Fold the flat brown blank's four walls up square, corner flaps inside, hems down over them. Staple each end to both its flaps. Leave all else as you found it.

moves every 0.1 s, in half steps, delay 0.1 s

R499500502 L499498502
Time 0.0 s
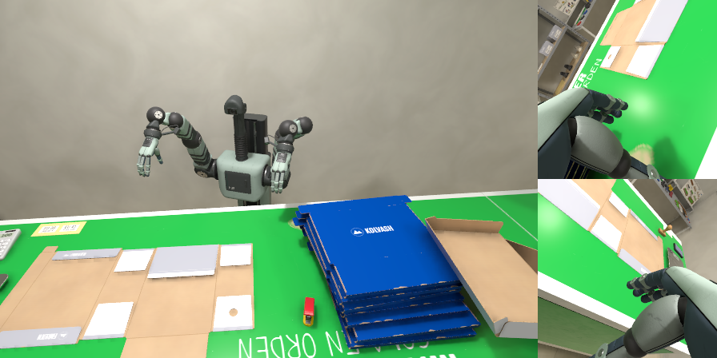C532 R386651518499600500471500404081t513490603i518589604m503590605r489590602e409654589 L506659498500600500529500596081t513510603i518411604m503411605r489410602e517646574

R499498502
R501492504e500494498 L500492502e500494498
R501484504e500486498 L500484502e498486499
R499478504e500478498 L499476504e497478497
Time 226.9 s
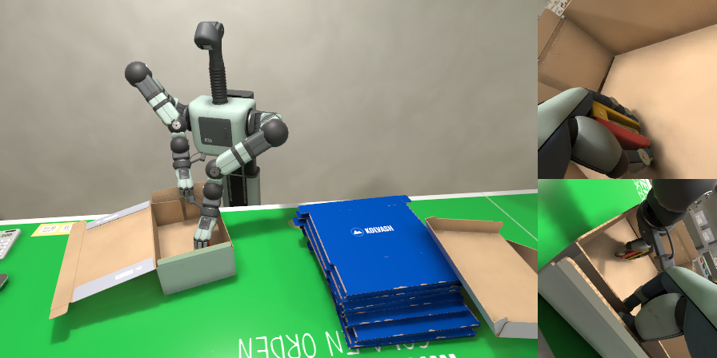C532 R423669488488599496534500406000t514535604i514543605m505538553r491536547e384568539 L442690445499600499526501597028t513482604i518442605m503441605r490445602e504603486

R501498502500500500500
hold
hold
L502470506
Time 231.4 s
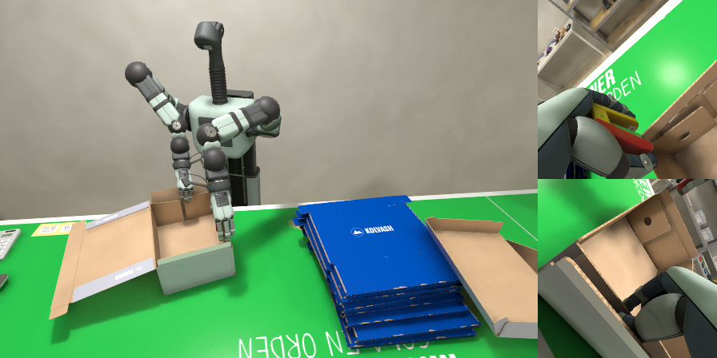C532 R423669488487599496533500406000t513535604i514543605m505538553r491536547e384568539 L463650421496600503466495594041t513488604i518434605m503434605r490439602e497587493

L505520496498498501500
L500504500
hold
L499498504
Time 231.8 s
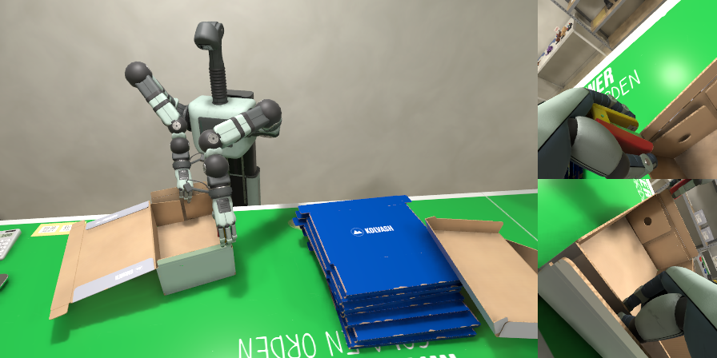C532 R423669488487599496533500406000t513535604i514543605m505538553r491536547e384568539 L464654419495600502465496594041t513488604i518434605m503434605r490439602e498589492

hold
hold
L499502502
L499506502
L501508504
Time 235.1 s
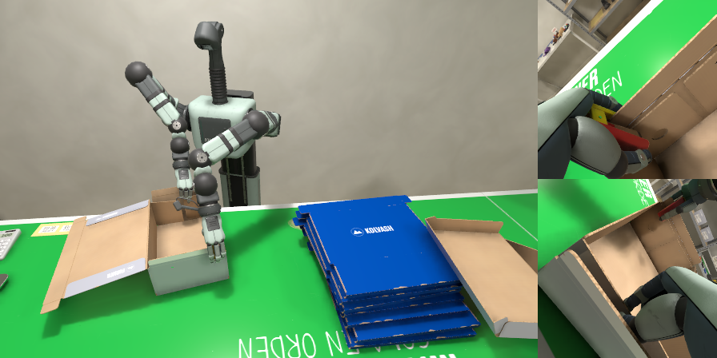C532 R423669488487599496533500406000t514535604i514543605m505538553r491536547e384568539 L455667416496600502465497594031t510481604i518439605m504437605r490441602e488597489

Lt503490498i500507499m500504499
Lt504477494i499514497m500508499
Lt506463485i499522493m500512497
Lt507461482i499523492m500513496
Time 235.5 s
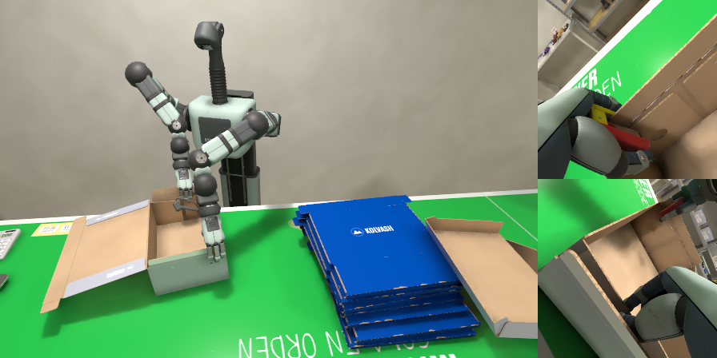C532 R423669488487599496533500406000t513535604i514543605m505538553r491536547e384568539 L455667416496600502465497594032t511482604i518439605m504437605r490442602e488597489

Lt507460481i499526491m500515495r500506498
Lr500507498
hold
Lt508461481r501505499
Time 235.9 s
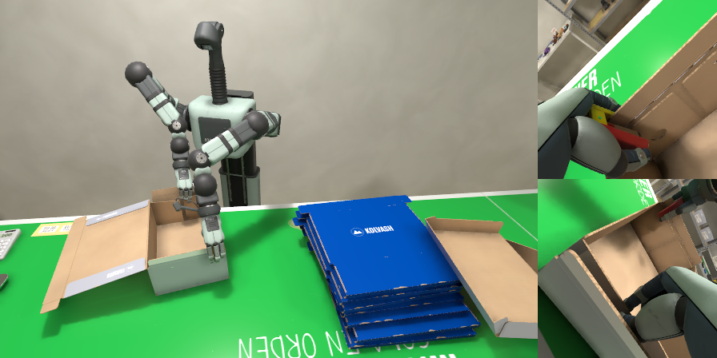C532 R423669488487599496533500406000t513535604i514543605m505538553r491536547e384568539 L455667416496600502466497594029t511480604i516440605m503438605r489444602e488597489

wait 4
L502500506
hold
hold
hold
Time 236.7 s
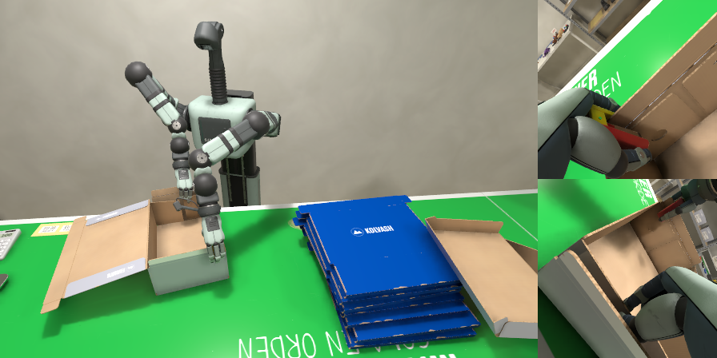C532 R423669488487599495533500406000t513535604i514543605m505538553r491536547e384568539 L455667416496600502466497594029t511480604i516440605m503439605r490444602e489597489

R501502502t500513495i503487494
Rt501500500i500499500
Rt500499500i500501500
hold
R499500502t500500499i500501499
Rt500499500
Rt500496500i499505500 Lt509460480r500504499
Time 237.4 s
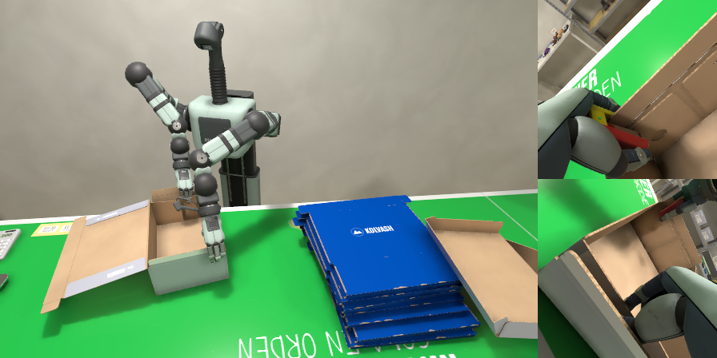C532 R423670488487599496534500406000t513533604i514545605m505538553r491536547e385568539 L455667416496600502466497594029t511480604i516440605m503439605r490444602e489597489

Rt500490500i499510500m500499504r500499504
Rt500489500i499512500m500499503
Ri499508500m500499506r500499504
Ri500504501r500499505
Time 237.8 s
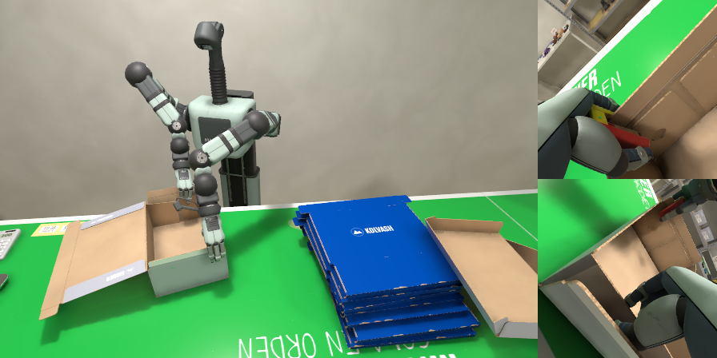C532 R423670488487599496534500406008t513525604i513554605m505537556r491535550e384568539 L455667416496600502466497594029t513480604i516440605m503439605r489445602e489597489

Ri500501501m500501503
R501480502m500501503r500500503
R501448502m500500502r500500502
R501424504m500500502
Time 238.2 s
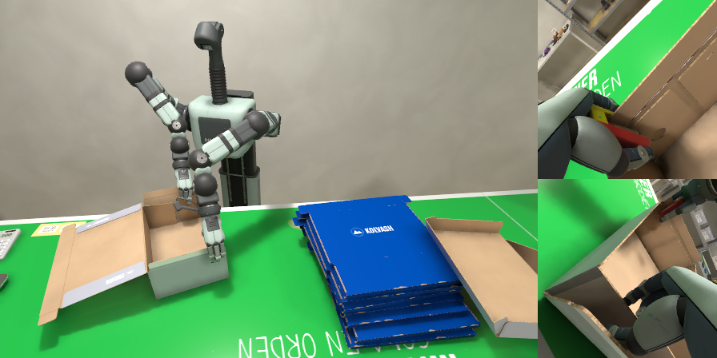C532 R423668488487599496533500406015t513521604i513558606m505537560r491534554e384567540 L455667416496600502466497594028t513480604i516440605m503439605r489446602e489597489

R499418504 Lt505460480
R499438502
R500472500
R500494500
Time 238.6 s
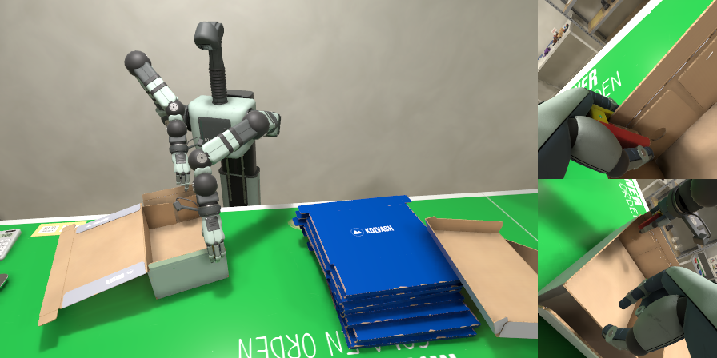C532 R423653488487599495534500406015t513520604i513558606m505537562r491534556e381560551 L455667416496600502466497594028t513480604i516440605m503439605r489446602e489597489

R501500502
hold
hold
hold
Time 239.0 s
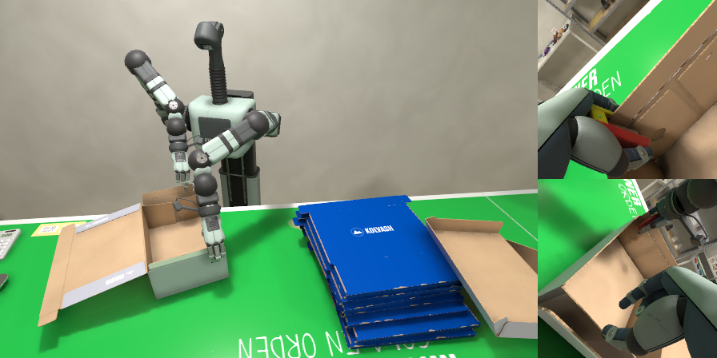C532 R423652488487599496533500406015t513520604i513558606m505537562r491534556e381560551 L455667416496600502465497594028t513480604i516440605m503439605r489446602e489597489

R502500501
Lt504460480
hold
hold
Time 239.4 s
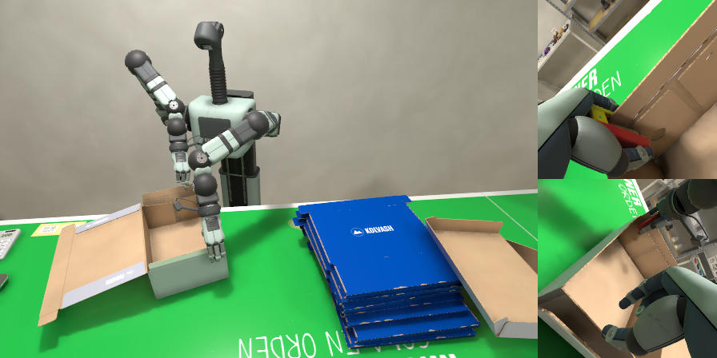C532 R423652488487599496533500406015t513520604i513558606m505537562r491534556e382560551 L455667416496600502465497594028t513480604i516440605m503439605r489446602e489597489

Rt503502501i500502500m500500501
Rt522512499i500519500m499502515r500499505
Rt539528488i503543492m498522538r499505526
Rt539543474i505550483m496566537r496539544
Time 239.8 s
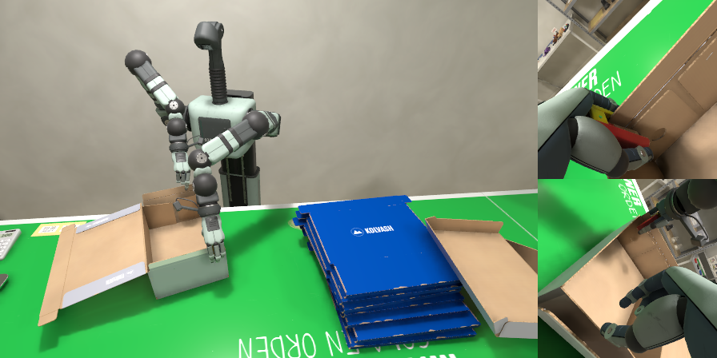C532 R423652488487599496533500406014t520523605i513564606m505536566r491533557e382560551 L455667416496600502465497594028t513480604i515440605m503439605r489446602e489597489

Rt518550464i507540478m499583512r492582524
Rt496542468i507522483m501569484r494580499
Rt488526480m502533480r499549481
Rt491510492i503499500m501510491 Lt503461481r500502500
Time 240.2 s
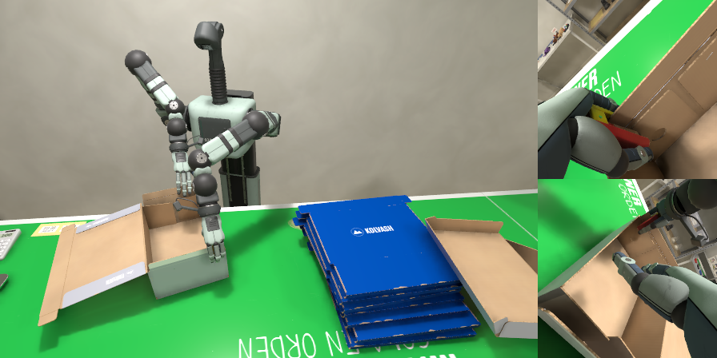C532 R423652488487599496533500406029t558576570i520617586m503618596r484605595e382560551 L455667416496600502465497594028t513480604i515440605m503439605r489446602e489597489

Rt498498504i499462517m500480513r501496503
Rt499486514i496426503m500432515r503455518
Rt491477519i495425467m501411482r506419498
Rt482475517i498456454m501434451r506425462
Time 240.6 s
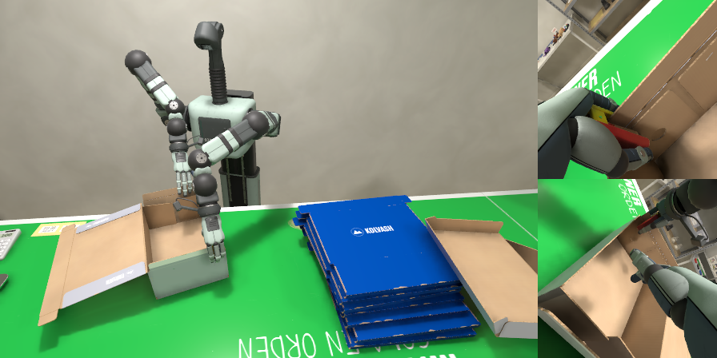C532 R423652488487599496533500406000t549582569i520579600m504599604r486606594e382560551 L455667416496600502465497594028t512480604i515440605m503439605r489445602e489597489

Rt483481511i499489468r506459451 Lr500501500
Rt489490504
Rt496496502i500500497m500500493
Rt498498500r500501495
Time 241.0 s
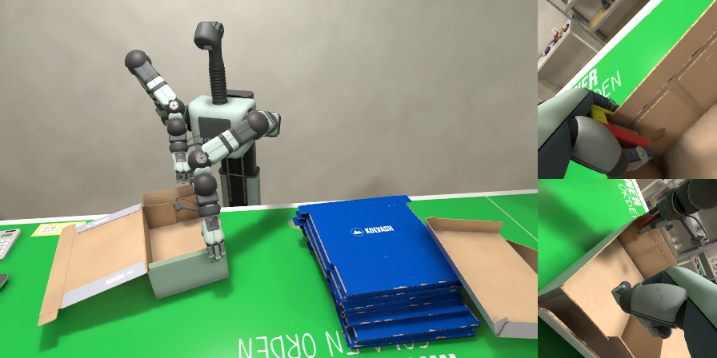C532 R423652488487599496533500406000t531557586i517535555m505534556r492531554e382560551 L455667416496600502465497594028t512480604i515440605m503439605r489445602e489597489

R508504483494498493500
R524510452487496483500
R535516430480496474500
R537518423478496473500
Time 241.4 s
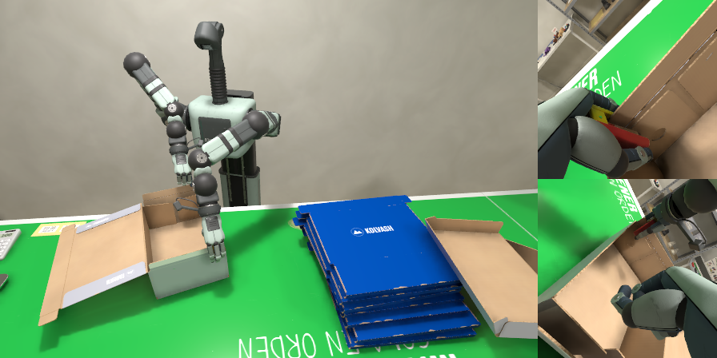C532 R426653483493599491535494406000t529555586i517535554m505534554r492532550e380563547 L455667416496600502465497594028t512480604i515440605m503439605r489445602e489597489

R537518423478496473500
R538518425478496471500
R538518425478496471500
R537518423477496471500
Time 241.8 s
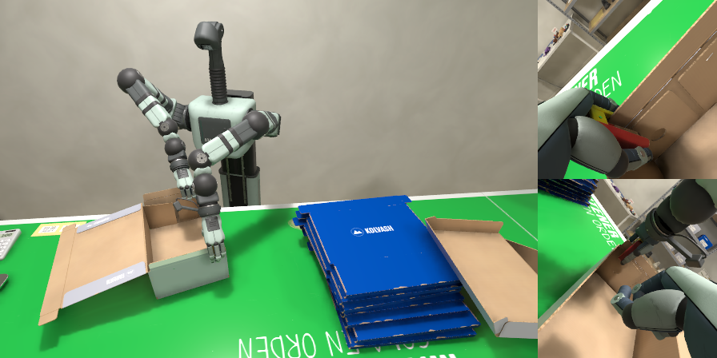C532 R435657465515596475534472410000t529555586i517535554m505534554r492532550e377574534 L455667416496600502465497594028t512480604i515440605m503439605r489445602e489597489

R538520425478496473500
R538520425478496473500e498592447 Lt503461481r500501500
R538518425477496471500
R538518425477496471500
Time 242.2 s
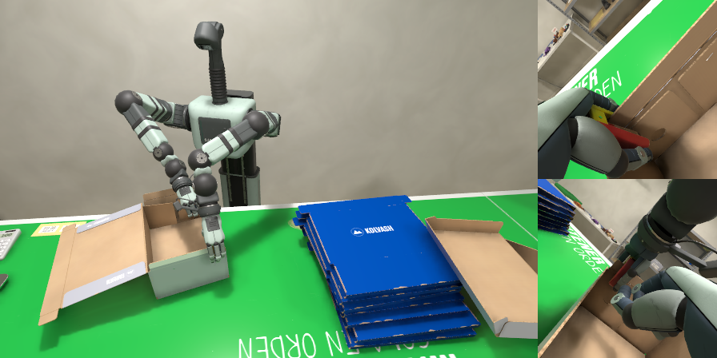C532 R445662445537584460528449418000t529555586i517535554m505534554r492532550e376597520 L455667416496600501465497594028t512480604i515440605m503439605r489445602e489597489

R534532437482496478500 Lr499500500
R530558457
R524554466
R519526464498500499500
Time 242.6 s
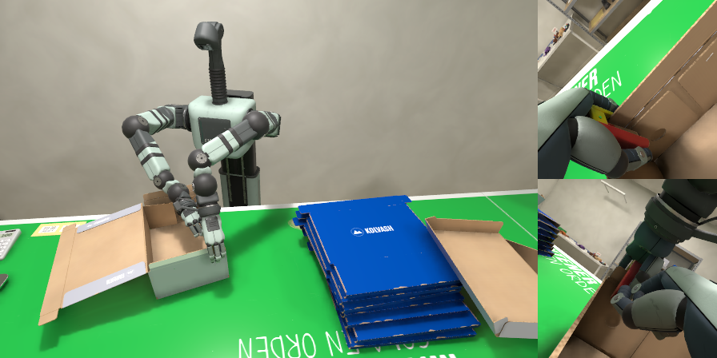C532 R452669432548575454522439424000t529555586i517535554m505534554r492532550e382611514 L455667416496600502465497594028t511480604i515440605m503439605r488445603e489597489

R514504469
hold
R500498500
hold
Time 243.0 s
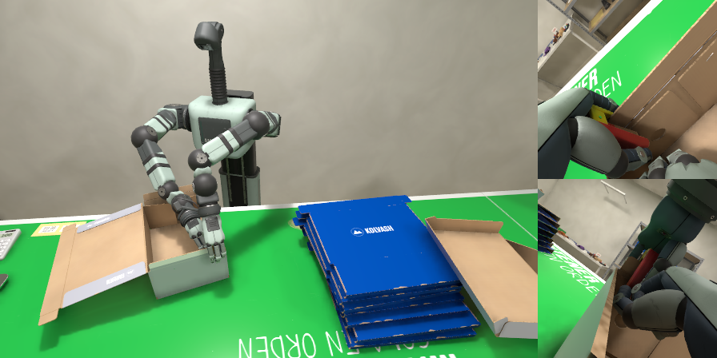C532 R455673426548574453522438425000t529555586i517535554m505534554r492532550e387617512 L455667416496600502465497594028t511480604i515440605m503439605r488445603e489597489

hold
R500498500
R501498496
R502498493 Lt502461481r501500500
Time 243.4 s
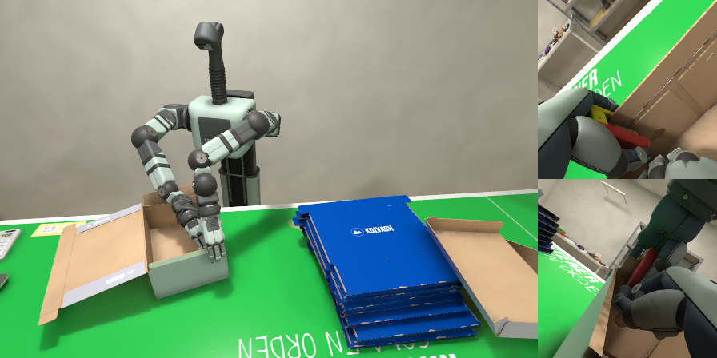C532 R455673425548574453522438425000t529555586i517535554m505534554r492532550e387618512 L455667416496600502465497594028t511480604i515440605m503439605r488444603e489597489

R504498493
R504498493
R502498493i500501500 Li502526490r500502499
R502496491
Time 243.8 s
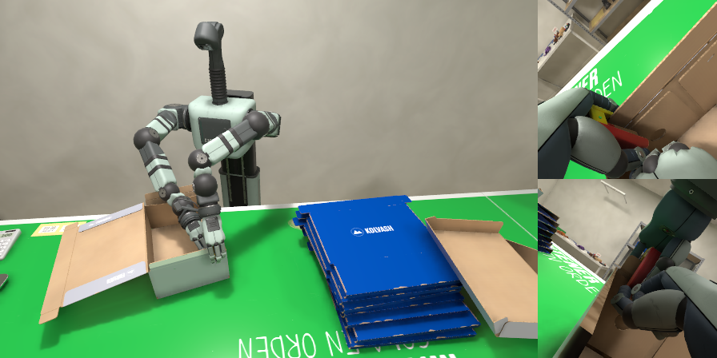C532 R456673423548574453522438425000t529555586i517534553m505533553r492532550e389619512 L456667415496600501465497594028t511480604i516440605m503439605r489444603e489597489

R501496489 Li500525491r500504499
R503496487m500501501 Li497522492r500506498
R500494485 Li496521493m500515495
R500494485 Lt506463481i496524492m500518495r501507498
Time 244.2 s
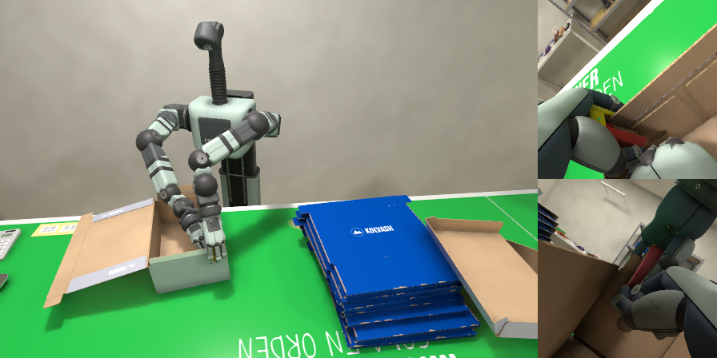C532 R457674422548574453522437425000t529555586i517535552m505534554r492532550e391621512 L456667415496600501465497593024t508476604i521441605m503438605r488443602e489597489

R500494485 L495502512
R502494483 Lt509462479i497526490m501517495r502507498
R502492483
R502492483i501501503
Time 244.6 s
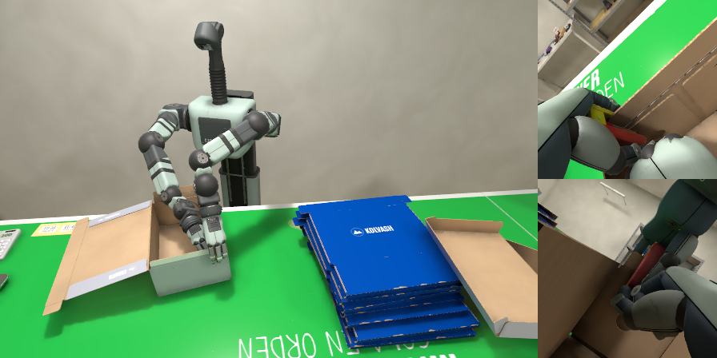C532 R458674420549573452522437426000t529554586i517534550m505534554r492532550e393623512 L457666414496600501465498594024t509475604i515439605m503438605r489443602e489597489

R501492481i501502504m499500500
R500492479i501502505
R500492479
R497498505500500500500i501503506 L499498504500500500500
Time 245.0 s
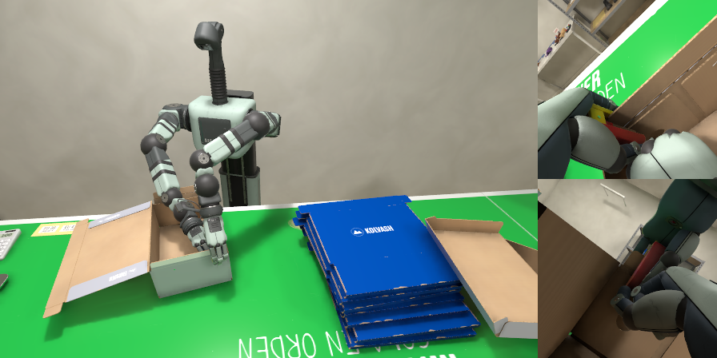C532 R459674418549573452522436426000t529554586i517533550m504534554r492532550e394625512 L457666413496600501465498594023t509473604i514438605m503436606r489442603e489597489

hold
Ri501503505m501500500
R500494500i500503505
R500494500
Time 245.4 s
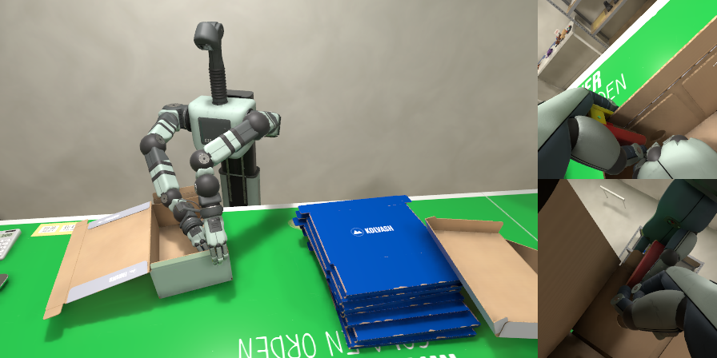C532 R458674419550572452522435427000t529554586i518535554m504534554r492532550e394625512 L458666413496600500465499594024t509475604i514439605m503438605r489443602e489597489

hold
R497494505
R489492528
R479490553i500502501
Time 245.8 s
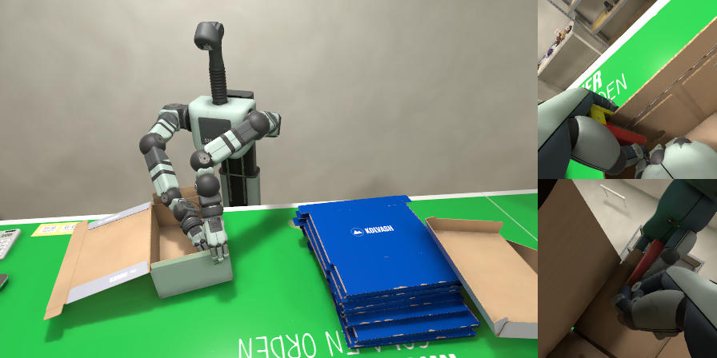C532 R458675420550572452522436427000t529555586i517537556m505534554r492532550e393625512 L458666413496600500465498594024t509476604i514440605m503438605r489444602e489597489

R474494565i500500499
R477496560i500499498 Lt509462479i503526491m500515495r500504499
R487498537i500498498
Ri500498498
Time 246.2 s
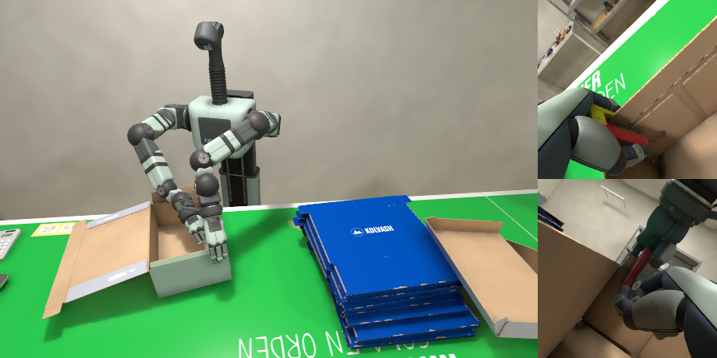C532 R453673432549573452522436426000t529555586i517537556m505534554r492532550e384615513 L457666414496600500465499594024t510476604i518441605m503439605r489444602e489597489

R499498502
hold
hold
Ri500500499 Lt503478492i497513496m500508498r500502499
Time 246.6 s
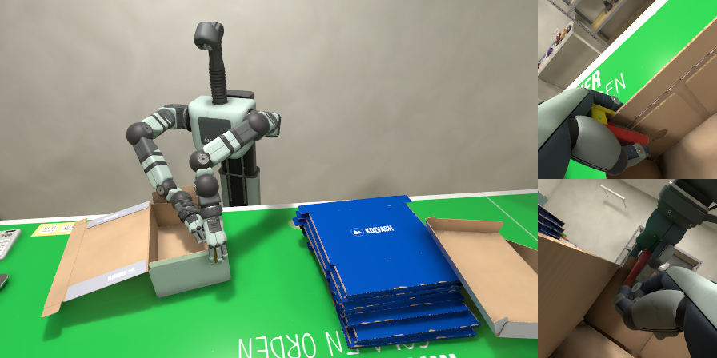C532 R453674433549573452522436426000t529555586i517536555m505534554r492532550e383614513 L457666413496600500465498594024t511477604i521441606m503439605r489444602e489597489

Lt499500500i500501500m500501500r500500501
Lt500501500i501500500m500499500r500499500
Ri500499499 Li501500500r500499500
Lt501496499i501500500m500500499r500499499
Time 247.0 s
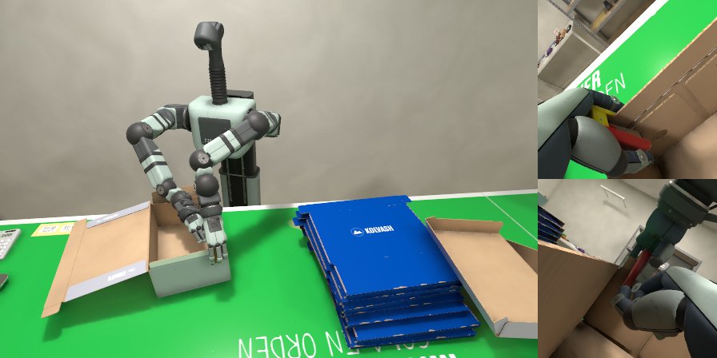C532 R453673433549573452522436426000t529555586i518536554m505534554r492532550e383614513 L457666414496600500465498594033t510483605i521439606m504437606r489443603e489597489

Lm500500499
Lt501499499i500496500m500496500r500495500
Lt502504499i499494499m500494500r500493500
Li497495499m500494500r500495500
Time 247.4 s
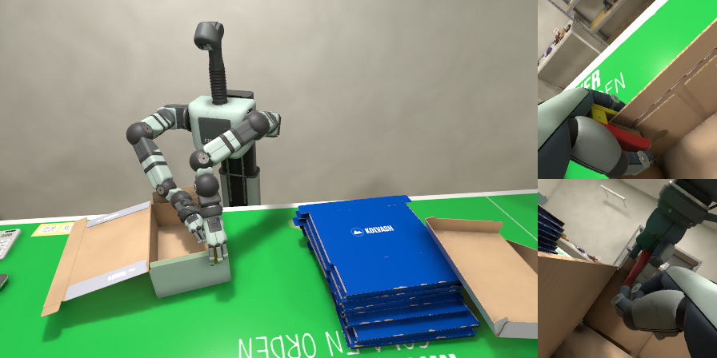C532 R453673433549573452522436426000t529555586i518535554m505534554r492532550e383614513 L457666413496600501465498594037t511484604i521435606m504434606r489440602e489597489

Lt502501500i496498499
Lt501496501i497503500m500502500r500503500
Lt500496500i499504500
hold
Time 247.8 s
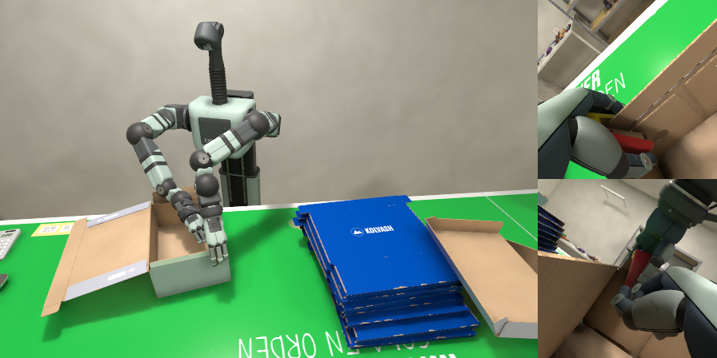C532 R453673433549573452522436426000t529555586i518535554m505534554r492532550e383614513 L457666413496600501465498594043t513487605i518432605m503431606r489438602e489597489

hold
Lt499498500
R493484504 L499492504
R477446508 L499480504
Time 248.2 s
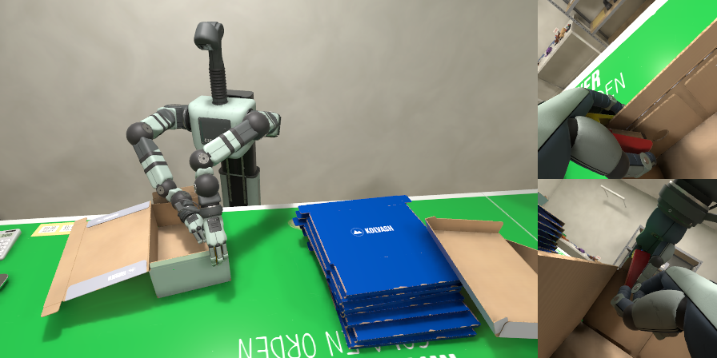C532 R453672433549573452522436426000t529555586i518535554m505534554r492532550e383613514 L457666413496600501465498594041t512486604i518433605m504432606r489439602e489597489

R464412514 L499468504
R461400515 L500462506
R466416513e466448526 L500452506
R482456509 L499434504
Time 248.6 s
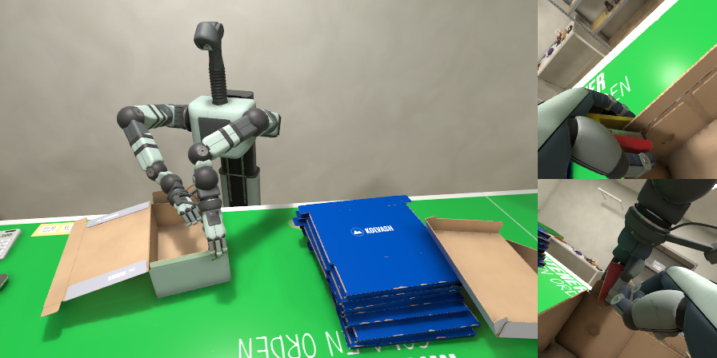C532 R446655435549573452522436426000t529555586i518535554m505534554r492532550e377601518 L457659414496600501465498594041t512486605i518433605m504432606r489439602e489595490

L501432502
L501460504
L501488504
hold
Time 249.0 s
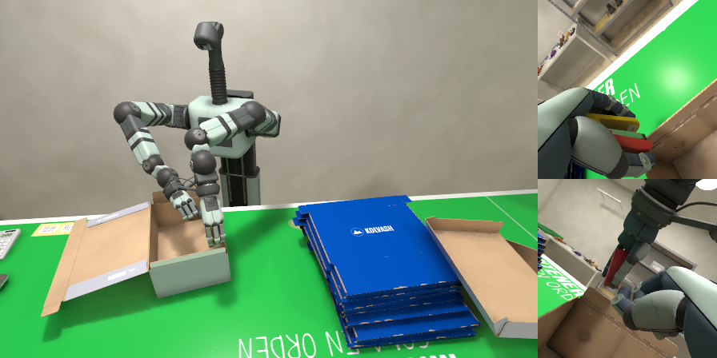C532 R445652436549573452522436426000t529555586i518535554m505534554r492532550e374598520 L457649414496600501465498594041t512486605i518433605m504432606r489439602e486590493

hold
Lt500494499i500504500m500502499
Lt500490498i500506499m500503499
hold
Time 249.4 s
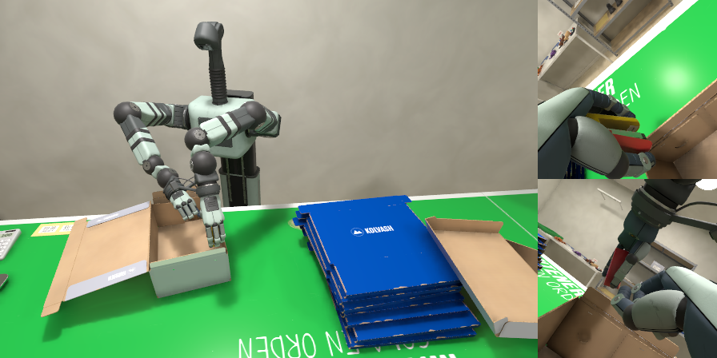C532 R445652435549573452522436426000t529555586i518535554m505534554r492532550e374598520 L457649414496600501465498594039t512485604i518434605m504433605r489439602e486590493

Lt500494499i500504500r500501500
Lr500502499
Lt499495500i500503500m500501500
Lt499494499i500504499
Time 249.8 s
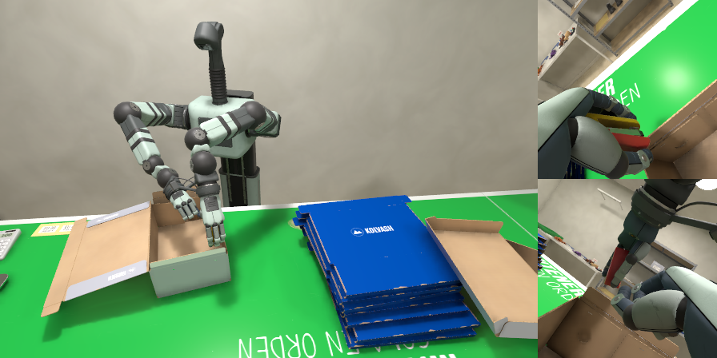C532 R445652435549573452522436426000t529555586i518535554m505534554r492532550e374598520 L457649414496600501465498594034t512482604i518437605m504435605r489440602e486590493

Lt499493499m500502500 B502498502
Li500504500 B509490511
Lt500493499 B520479524
Li500504500m500502500 B529471534
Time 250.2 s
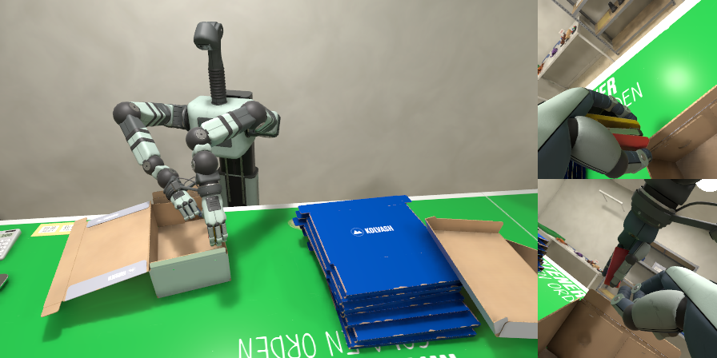C532 R446652434550573453524436427000t529555586i518535554m505534554r492532550e373598518 L459648413495600500462498593031t511481604i518438605m504436605r489441601e486590492

Lt500493499 B532468537
Lt500492499i500504500m500502500 B529471532
Li500505499 B520480522
Lt499491498m500503499 B508492510
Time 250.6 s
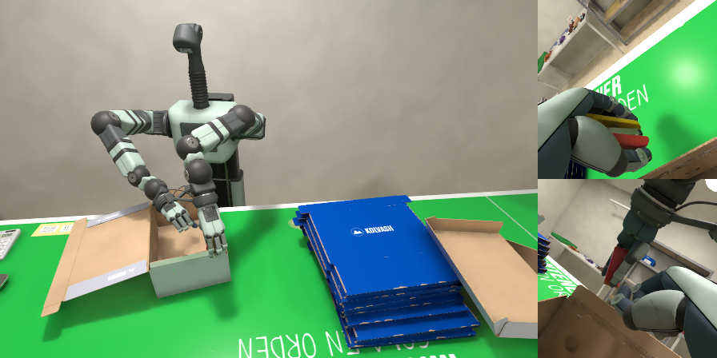C532 R443653423555573459531437429000t529555586i518535554m505534554r492532550e365598501 L458650403497600501453498588030t511480604i519439606m504437605r489441601e479590487

Li500506499r500501500
hold
Lt500490498m500503500
Lt501490498
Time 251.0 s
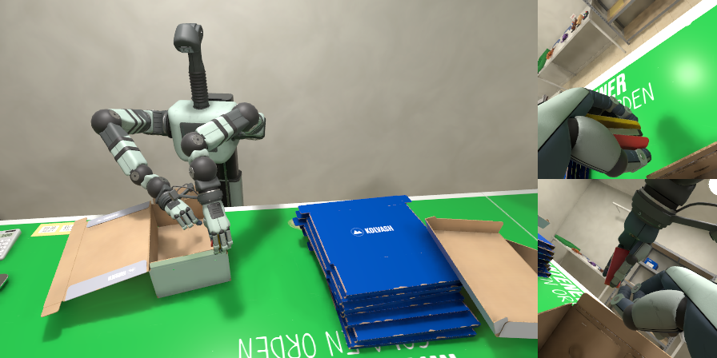C532 R447652425555573459532436430000t529555586i518535554m505534554r492532550e364597498 L462648405495600500452498588029t510480604i519440605m504438605r489441601e479590486

hold
hold
hold
hold
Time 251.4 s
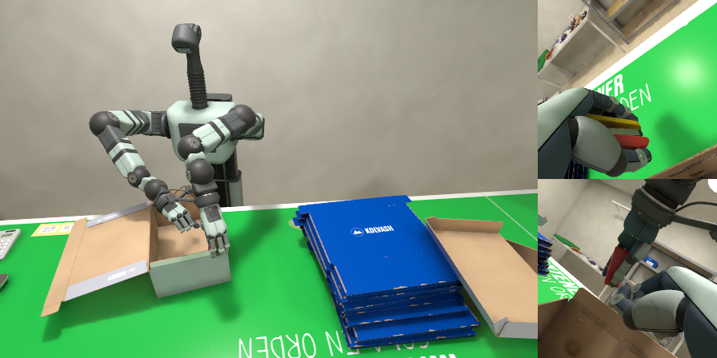C532 R445653423555573459532437430000t529555586i518535554m505534554r492532550e364598498 L460649403496600500453498588029t510480604i519440605m504438605r489442601e479590486

hold
R465502527512500498500 L496500501505508489500
R428504550524502499500 L489502495509516481500
R411502560528502498500 L484500498511518476500
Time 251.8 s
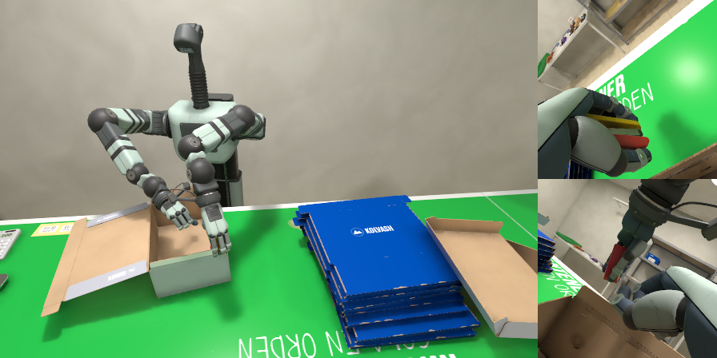C532 R441653428555575463531441426000t529555586i518535554m505534554r492532550e361596499 L461649403501600503456498590029t510480604i519440605m504438605r489442601e477591486

R415502562528502496500 L486498500511516476500
R419502561528502496500 L490500499511516476500
R421502561528502498500 L492500499509518479500e435554499
R421506559528502498500 L496498503506512487500e466530501
